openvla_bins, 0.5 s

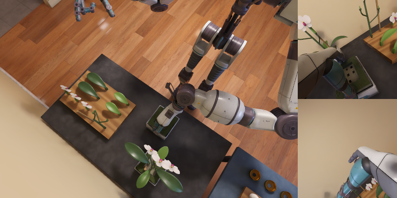R -220 -337 723, 22 97 -7, -96 20 -17, 78, tips 22 -11 153, 22 121 155, 8 55 94. L 78 121 1018, -3 31 95, 61 -75 26, 119, tips 21 14 152, 30 -129 154, 6 -128 155. Base. Camera 1147, 0 -32 -95

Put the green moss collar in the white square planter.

126 164 206 143 142 166 105 128 142 128 128 114 128 128 128 128 128 125 119 128 128 128 255 128 134 126 128 123 126 128 123 126 128 128 128
